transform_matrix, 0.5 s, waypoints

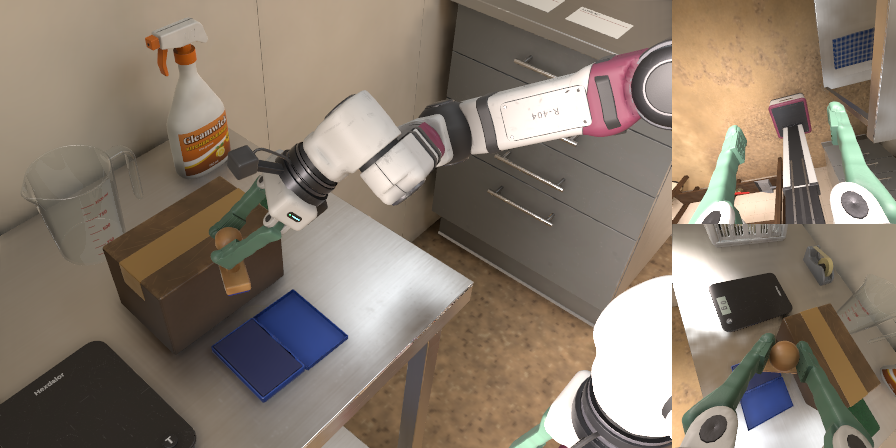R 505 -515 199, 59 -43 -68, -59 -80 0, 24. L 524 -60 245, 0 0 -100, 0 -100 0, 100. Camera 830 -39 793, -52 -48 -71, -68 73 0
right matrix: 0.548 -0.595 0.588 0.505 -0.406 -0.804 -0.434 -0.515 0.731 -0.001 -0.682 0.199; gripper: 0.024
left matrix: 1.000 0.002 -0.001 0.524 0.002 -1.000 -0.001 -0.060 -0.001 0.001 -1.000 0.245; gripper: 0.100

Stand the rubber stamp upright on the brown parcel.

right matrix: 0.470 -0.722 0.508 0.485 -0.493 -0.692 -0.527 -0.618 0.732 -0.003 -0.681 0.210; gripper: 0.020
left matrix: 1.000 0.002 -0.001 0.524 0.002 -1.000 0.000 -0.061 -0.001 0.000 -1.000 0.245
